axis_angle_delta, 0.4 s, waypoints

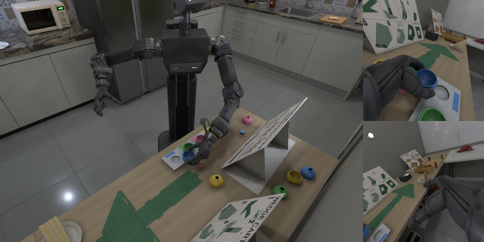R 506 -388 232, 59 60 -53, 71 -70 0, 81, tips 13 -11 103, 20 89 104, 5 90 105, -8 34 56, -18 33 50. L 677 -48 63, -6 -79 -61, -100 6 2, 53, tips 13 -6 105, 20 -72 105, 5 -73 105, -8 -36 47, -18 -35 43. Base. Camera 1290 -148 796, -76 8 -65, 10 99 0

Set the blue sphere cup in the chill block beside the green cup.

right position: 0.0 0.0 0.0; rotation: -0.80 -0.59 0.10 0.7; thumb: 0.0 0.0 0.0; middle: -0.1 0.0 0.0; ring: 0.0 0.0 0.0; little: 0.0 -0.1 0.1
left position: -1.1 -2.4 0.0; rotation: 0.34 0.28 0.90 0.1; gripper: 3.9; thumb: 0.1 -1.9 -0.2; index: -0.1 1.0 -0.1; middle: 0.1 1.0 -0.2; ring: 0.0 0.1 0.0; little: 0.0 0.0 0.0
base: 0.0 0.0 0.0
